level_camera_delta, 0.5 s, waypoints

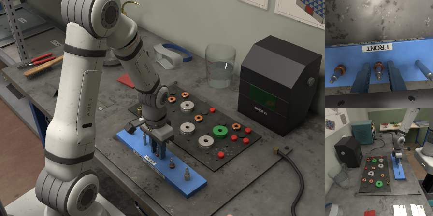R -61 878 914, 0 100 0, -63 0 77, 28. Base. Camera 1823, -3 61 79, 100 5 0

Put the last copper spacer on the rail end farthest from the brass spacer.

R499450506500524500499 B500500500
